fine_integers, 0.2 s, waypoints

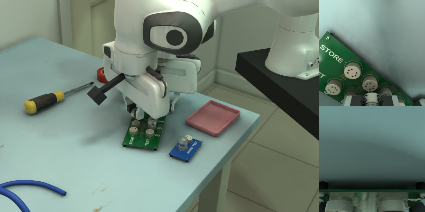R 601 -187 17, 24 38 -90, -85 53 0, 74. L 669 -128 49, 0 -1 -100, 22 -98 1, 18. Camera 980 660 595, -36 -77 -53, -92 40 4
60083,-18654,1651,-13130,23827,3073,7425,66857,-12829,4941,31172,3407,35,1762

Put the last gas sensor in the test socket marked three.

60090,-18651,1354,-13161,23897,3054,6200,66785,-12718,5641,31205,3414,-29,0
